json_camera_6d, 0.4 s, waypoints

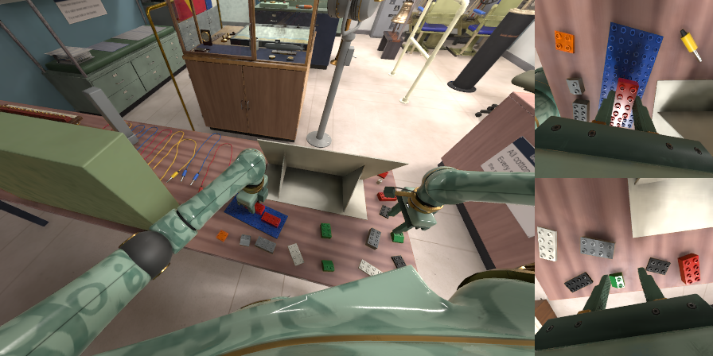R 416 143 580, 0 61 79, 14 -78 60, 49. L -44 96 621, 0 62 79, 46 -70 55, 30. Base. Camera 614, 0 -62 -79
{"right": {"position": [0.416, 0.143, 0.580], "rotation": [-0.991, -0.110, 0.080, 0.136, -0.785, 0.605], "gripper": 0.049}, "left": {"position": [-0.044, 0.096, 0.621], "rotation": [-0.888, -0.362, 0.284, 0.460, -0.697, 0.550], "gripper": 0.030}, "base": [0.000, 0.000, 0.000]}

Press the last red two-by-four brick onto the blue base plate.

{"right": {"position": [0.471, 0.091, 0.627], "rotation": [-0.998, -0.044, 0.036, 0.056, -0.791, 0.609], "gripper": 0.049}, "left": {"position": [-0.044, 0.096, 0.621], "rotation": [-0.888, -0.362, 0.284, 0.460, -0.696, 0.551], "gripper": 0.000}, "base": [0.000, 0.000, 0.000]}
